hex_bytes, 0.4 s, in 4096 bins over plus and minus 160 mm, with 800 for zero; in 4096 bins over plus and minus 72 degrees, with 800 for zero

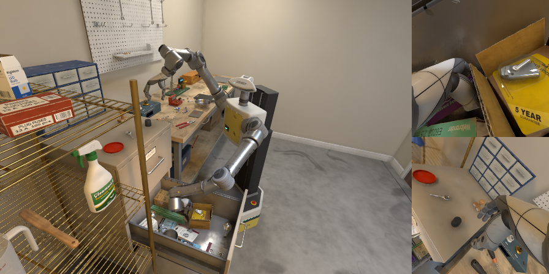R -262 391 1109, -1 100 0, -100 -1 -9, 58, tips 13 14 134, 25 88 136, 6 88 136, -12 88 131. L -43 1143 946, 24 97 2, -14 6 -99, 17, tips 16 -35 131, 25 -72 134, 6 -63 131, -10 -67 129. Camera 1578, 3 49 87, 100 -6 0

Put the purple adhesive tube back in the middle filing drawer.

80480080080080080070A80080080080080080080080080080080080080B8138038008008009007CC9098247F071081680070381C7F8722818
